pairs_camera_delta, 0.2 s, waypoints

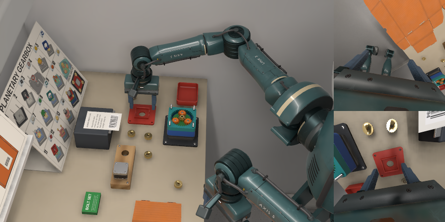R -83 -20 1710, -1 69 72, -100 -6 4, 64. L 132 260 1173, -2 69 72, -54 -61 58, 110. Base. Camera 1268, 2 -69 -72

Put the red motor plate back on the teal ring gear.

R: position x=-1 y=+2 z=+3 rotation rx=+0.2 ry=-0.2 rz=+0.2 | L: position x=+0 y=+0 z=+0 | base forward=+0 left=+0 turn_left=+0.0
